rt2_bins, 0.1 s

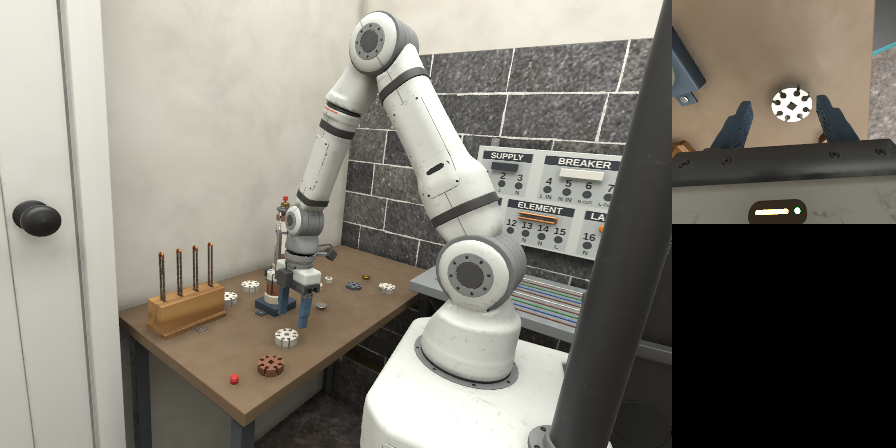R 436 -53 54, 3 8 -100, -93 36 0, 68. Base. Camera 42 585 450, 42 -88 -23, -89 -45 9

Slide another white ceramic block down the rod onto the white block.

0 128 133 126 124 129 132 98 128 128 128
